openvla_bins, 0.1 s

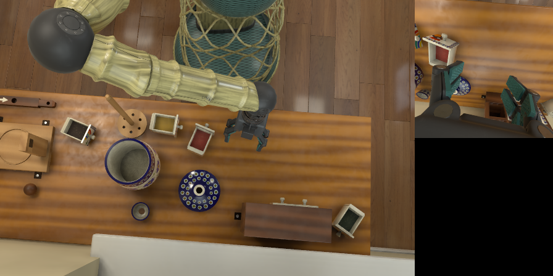R 113 1 1174, -7 43 90, 96 28 -5, 88. Base. Camera 1291, 0 -17 -99

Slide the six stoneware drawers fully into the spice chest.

109 116 131 132 130 133 200 128 128 128
